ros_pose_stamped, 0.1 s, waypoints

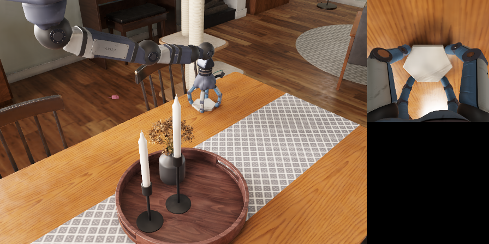R 324 474 765, 0 1 -100, 19 -98 -1, 98, tips 0 -57 147, 57 0 147, 0 57 147, -57 -1 147. Base. Camera 759 -761 1576, -33 75 -57, 92 40 0
pose: {position: {x: 0.3241, y: 0.4744, z: 0.7654}, orientation: {x: -0.995, y: -0.095, z: -0.003, w: 0.004}}
gripper: {position: 0.0979}
thumb: {thumb_x: 0.0000, thumb_y: -0.0568, thumb_z: 0.1467}
index: {index_x: 0.0566, index_y: 0.0003, index_z: 0.1466}
middle: {middle_x: 0.0003, middle_y: 0.0571, middle_z: 0.1469}
ring: {ring_x: -0.0572, ring_y: -0.0008, ring_z: 0.1468}
base: {forward: 0.0000, left: 0.0000, turn_left: 0.000}

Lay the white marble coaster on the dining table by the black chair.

pose: {position: {x: 0.3270, y: 0.4788, z: 0.7666}, orientation: {x: -0.995, y: -0.096, z: 0.002, w: 0.001}}
gripper: {position: 0.0970}
thumb: {thumb_x: 0.0000, thumb_y: -0.0563, thumb_z: 0.1466}
index: {index_x: 0.0560, index_y: 0.0002, index_z: 0.1464}
middle: {middle_x: 0.0002, middle_y: 0.0566, middle_z: 0.1467}
ring: {ring_x: -0.0565, ring_y: -0.0004, ring_z: 0.1467}
base: {forward: -0.0005, left: -0.0004, turn_left: 0.000}
